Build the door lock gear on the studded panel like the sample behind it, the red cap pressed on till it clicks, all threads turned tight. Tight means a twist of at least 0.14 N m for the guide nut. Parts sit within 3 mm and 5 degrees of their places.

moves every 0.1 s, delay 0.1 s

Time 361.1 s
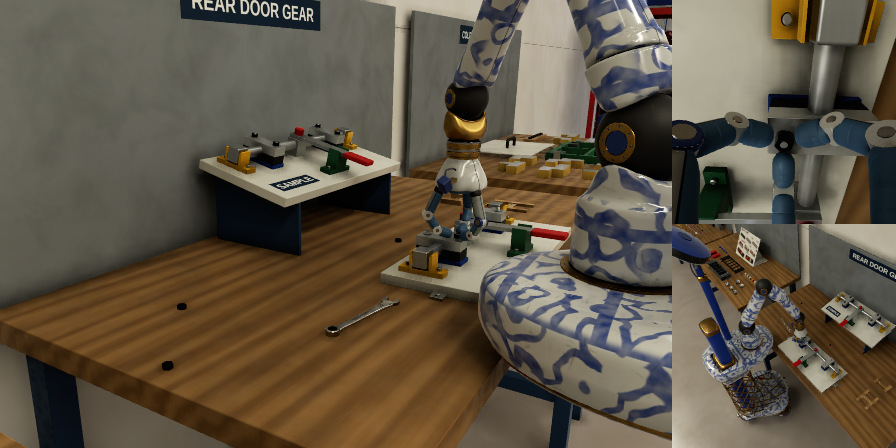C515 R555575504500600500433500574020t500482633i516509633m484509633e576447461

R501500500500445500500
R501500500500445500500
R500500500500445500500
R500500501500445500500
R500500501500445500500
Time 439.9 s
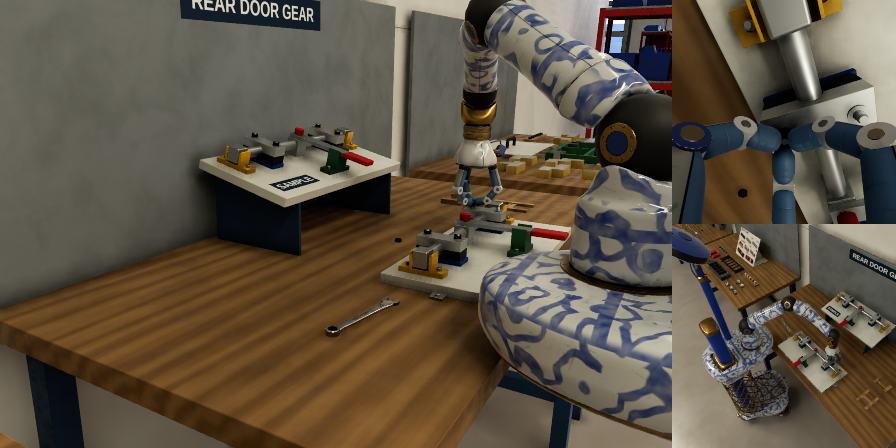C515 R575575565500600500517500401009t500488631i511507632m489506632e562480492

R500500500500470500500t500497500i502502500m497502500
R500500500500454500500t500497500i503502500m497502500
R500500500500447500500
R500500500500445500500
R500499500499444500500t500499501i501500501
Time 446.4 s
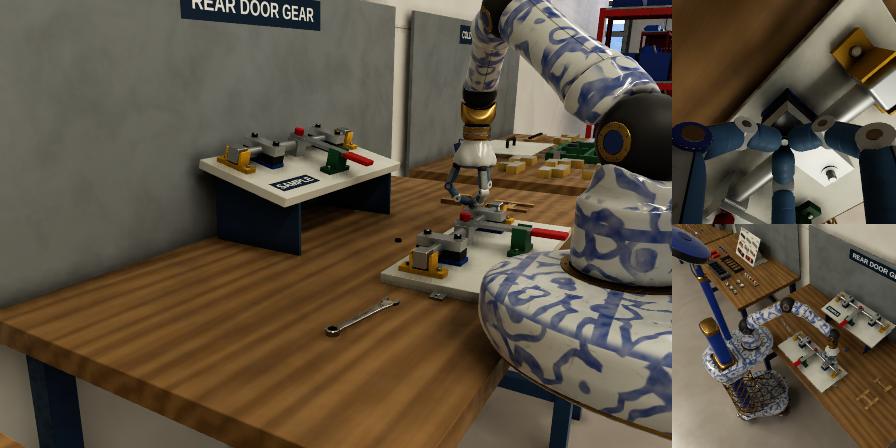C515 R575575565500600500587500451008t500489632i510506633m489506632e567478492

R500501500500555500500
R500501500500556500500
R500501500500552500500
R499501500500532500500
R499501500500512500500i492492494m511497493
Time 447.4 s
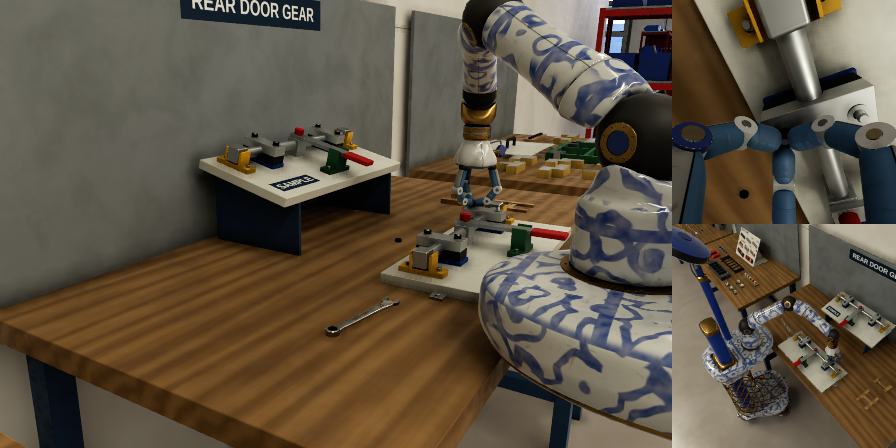C515 R575575565500600500515500401008t500489632i510506633m490506632e561481492

R499502500500487500500t500498500i501501500m498501500
R499502500500470499500t500497500i502501500m497501500
R500501500499453499500t500497500i502501500m497502500
R500500500499445500500t500496500i504501500m497502500
R500500500500444500500i503501500
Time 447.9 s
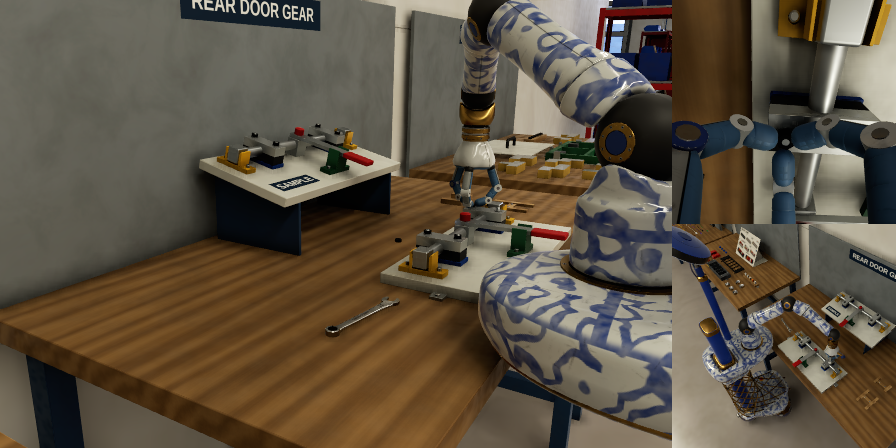C515 R575575565501600499570499429015t500485632i513508633m486508632e565479492

R499500500500445500500
R500500499500445500500
R500499500500445500500e518493502
R500499499500445500500
R500500500500445500500
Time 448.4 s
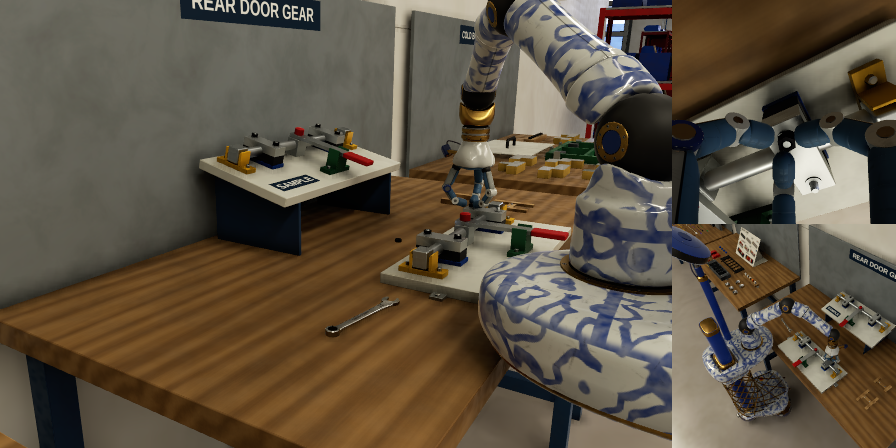C515 R575575565501600500597499524019t500483632i515509633m485508632e573476493

R500500500500445500500
R500500499499445500500
R501500499499445500500
R501500500500445500500
R501499500500445500500
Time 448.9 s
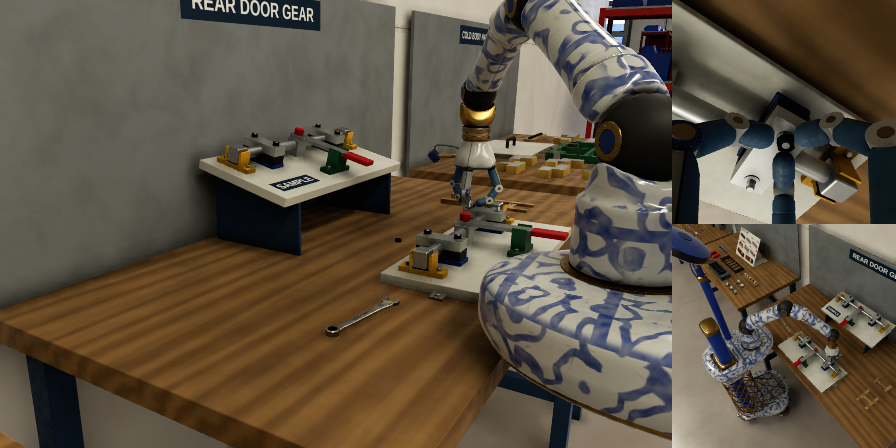C515 R575575565501600500530500595019t500483632i515509633m485508632e580474494

R501499500500444500500
R500500500500444500500
R500500500500445500500
R500500500500445500500
R501500500500445500500
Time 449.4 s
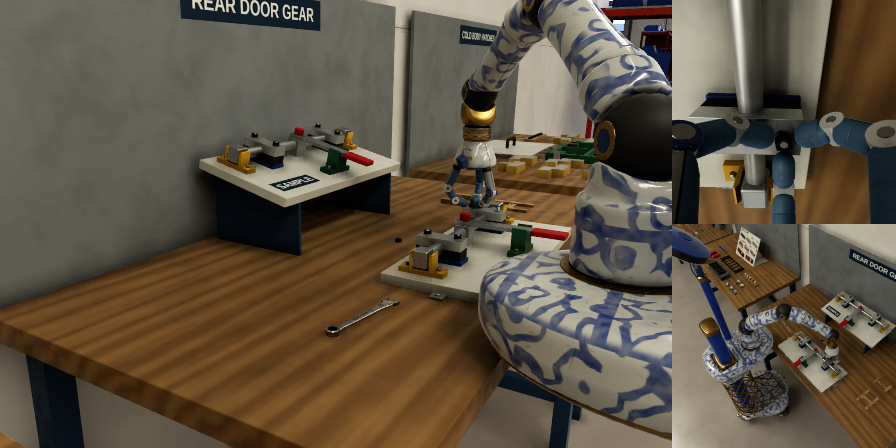C515 R576575565500600500433500574019t500483632i515509633m485508632e588474494

R501500500500445500500
R500500501500445500500
R500500501500445500500
R500500500500445500500
R500500500500445500500
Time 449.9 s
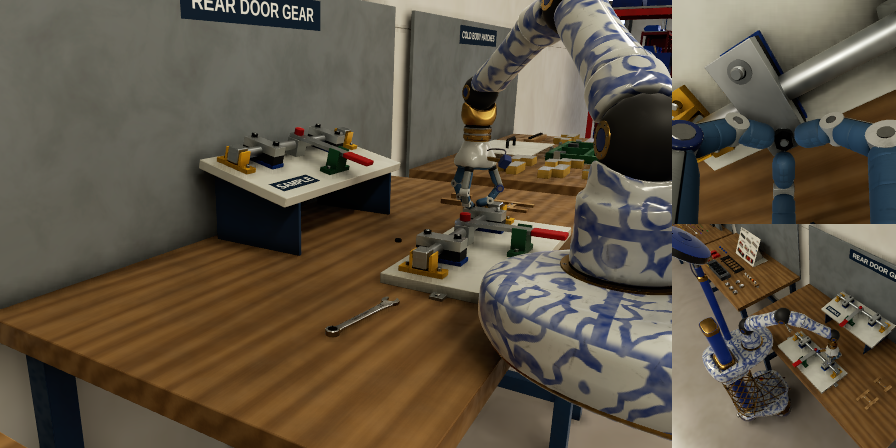C515 R576575565500600500402500481019t500483632i515509633m485508632e595476496

R500500500500445500500
R500500500500445500500
R500500500501445500500
R500500501501445500500
R499499500500445500500
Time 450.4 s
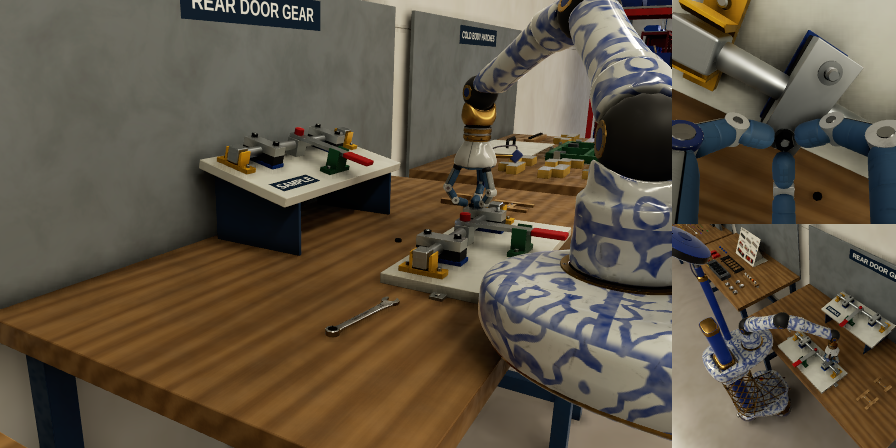C515 R576575565500600500465500406019t500483632i515509633m485508632e602479497

R499499500500448500500
R500499500501467500500
hold
R500500500500499500500
hold
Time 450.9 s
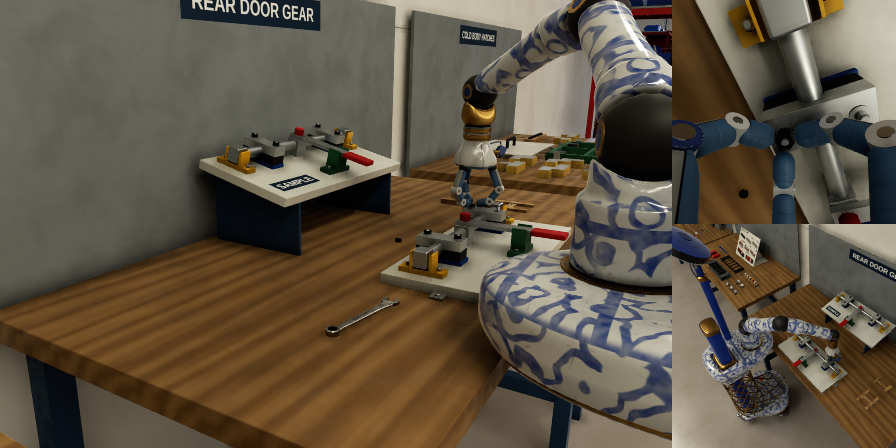C515 R576575566500600500514500401019t500483632i515509633m485508632e605480497

hold
R500500499500499500500t500503501i497499500m502499501
Rt500505501i496497500m504498501
R500500500500503500500t500505500i496497500m504498500e503502500
R500500500500510500500t500505500i495497500m505497500
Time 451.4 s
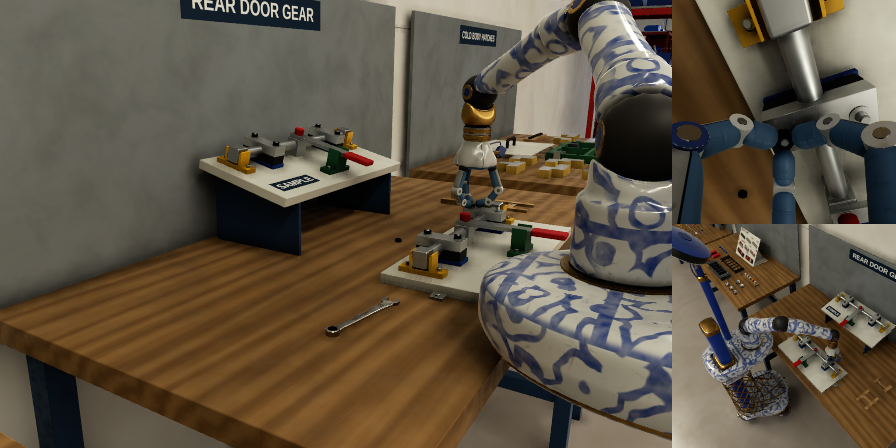C515 R576575565500600500511500401011t500488633i512507633m488507633e605480497

R500500500500528500500t500505500i499500500m505497500
R500500500500546500500t500501499i498499498m503498498
R500501499499554500500t500503496i494497495m506496494
R501501499499556500500t500504495i492496494m507496493
R501501499500556500500t500503497i495498497m504498496
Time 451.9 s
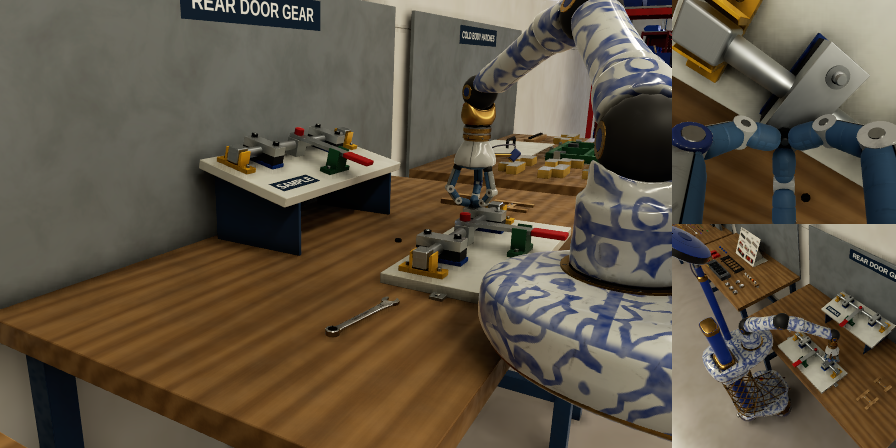C515 R576575565500600499439500421008t500488632i511506632m490505632e600478496

R500500499500556500500i495497497
R500500499500556500500t500504498m506498496
R500500499500555500500
R500500499500555500500
R500500499499556500500t500505497i495496496m507496495
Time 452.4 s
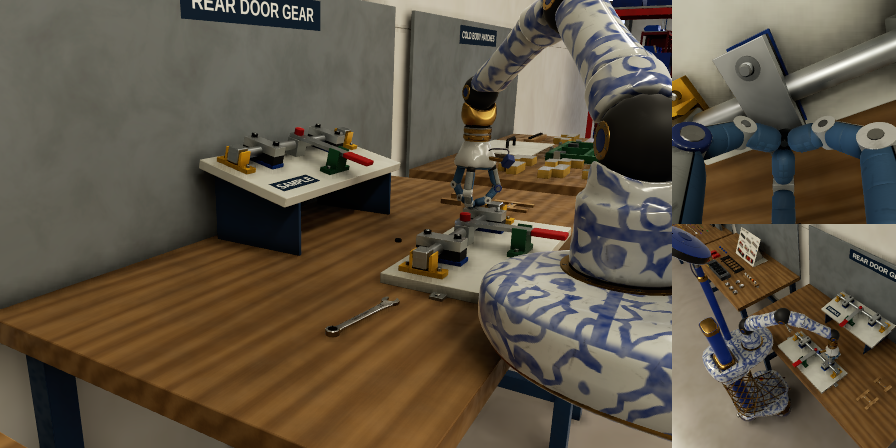C515 R576575565500600500403500522008t500489632i510506632m489506632e593475495

R500500499499556500500i494495496m508496495
R500500499500556500500t500506496i493494495m509495494
R499500499500556500500
R499500499500555500500
R499500499500555500500i492494494m510495493e489499498
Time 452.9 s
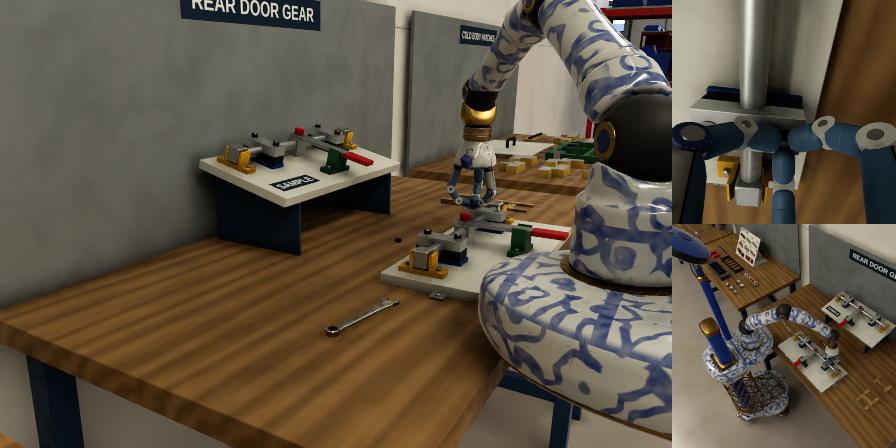C515 R576575565500600500470501595008t500489632i510506632m489506632e585474494

R499500499500556500500
R499500499500556500500
R499500499500555500500
R499500499500555500500
R499500500500556500500
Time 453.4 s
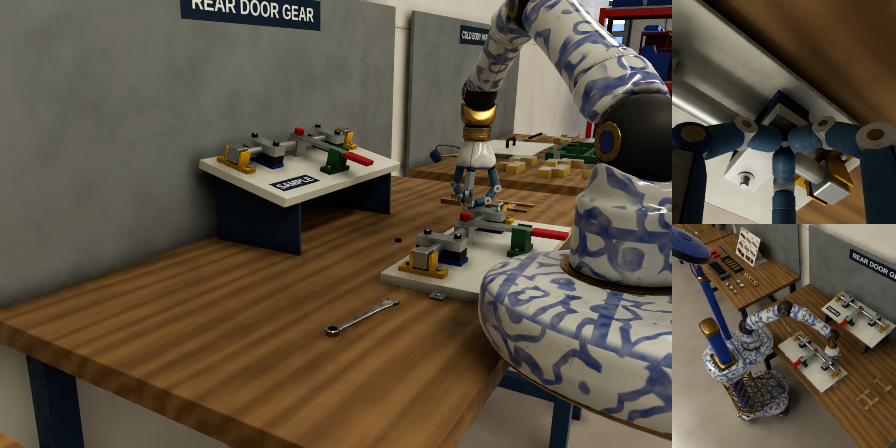C515 R576575565500600500559500581008t500489632i510507632m489506632e578475493

R499500500500556500500
R499500500500556500500
R499500500500555500500
R499500500500555500500
R499500500500556500500
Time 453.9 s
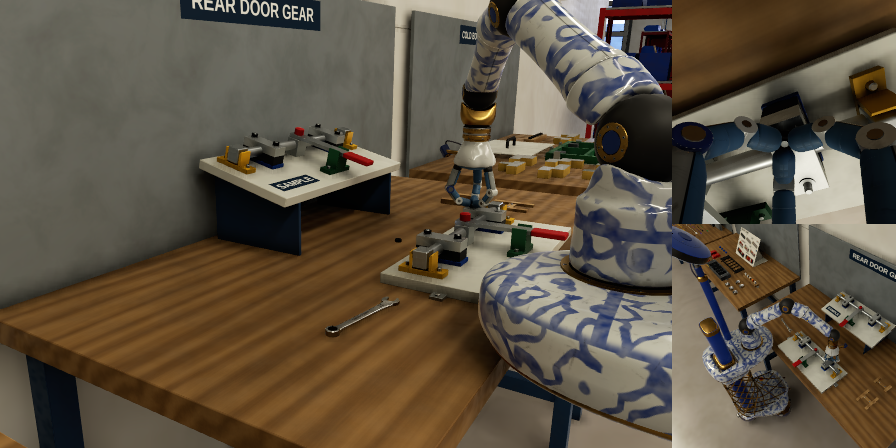C515 R575575565500600499600500490008t500489632i510507632m489506632e570477493

R499500500500556500500i493493494
R499500500500555500500
R499500500500555499500
R500500500500556499500
R500500500501552500500
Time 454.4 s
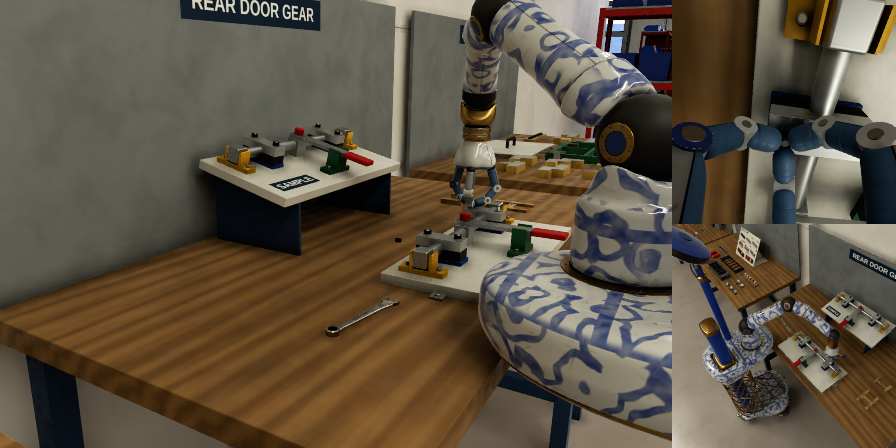C515 R575575565500600499542499409008t500489632i511506632m490506632e563480492

R500500500500533500500
hold
hold
hold
R500500500500499500500t500503498i496496497m505497497
R500500500500497500500t500501500i499500500m501500500
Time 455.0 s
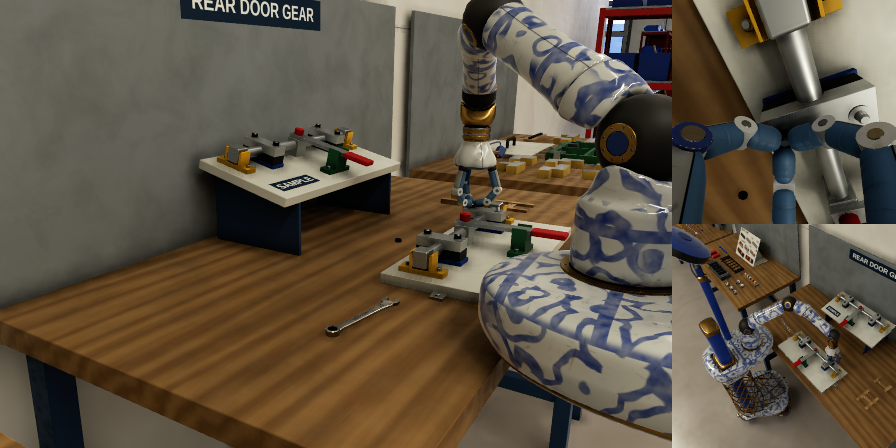C515 R575575565500600499514499401008t500489632i511506632m490506632e561481492

R499500500500494500500t500499500i501501500m499501500
R499501500500488500500t500498500i502501500m498501500
R500501500500471500500t500497500i502501500m497502500
R500500500500455500500t500496500i503501500m497502500
R500500500500448500500i504502500m497502500
